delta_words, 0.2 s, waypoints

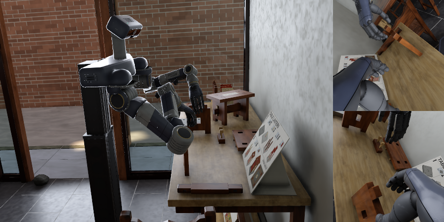R 56 533 1563, 0 100 0, 75 0 66, 62, tips 15 8 125, 21 84 126, 4 85 125, -12 86 122, -28 88 109. L 144 512 1786, 22 97 -3, 11 0 99, 92, tips 15 6 124, 21 -100 125, 4 -101 125, -12 -101 122, -28 -100 104. Base. Camera 1565, -2 28 96, 100 6 0

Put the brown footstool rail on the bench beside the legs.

R left 1 down 2 near 6 cw 12 close 8t500502500i500499500m500499500r500500500l501500500 L right 0 close 1t500500500i500500500r500500500 B500500500
